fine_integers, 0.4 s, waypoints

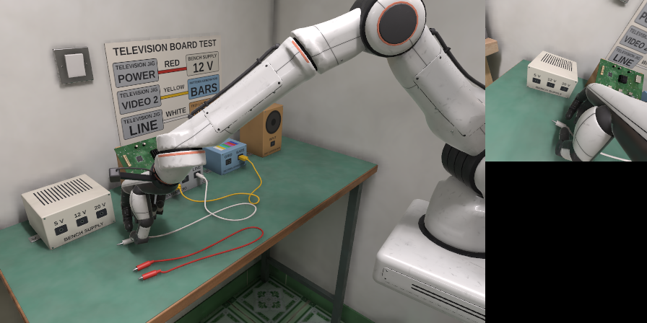R 658 440 21, 8 24 -97, 95 -32 0, 9, tips 24 45 155, 25 88 157, 9 62 105, -14 57 94, -30 55 85. Base. Camera 45 789 508, 57 -71 -41, -78 -63 0
65818,43956,2088,-24166,-17395,-3089,850,2431,4515,15471,2476,8833,15695,899,6156,10507,-1403,5698,9381,-3016,5537,8460,0,0,0

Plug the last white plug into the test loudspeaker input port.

66458,44235,-233,-24152,-17399,-3158,836,2437,4503,15467,2471,8770,15680,875,6211,10497,-1427,5711,9320,-3026,5569,8476,0,0,0
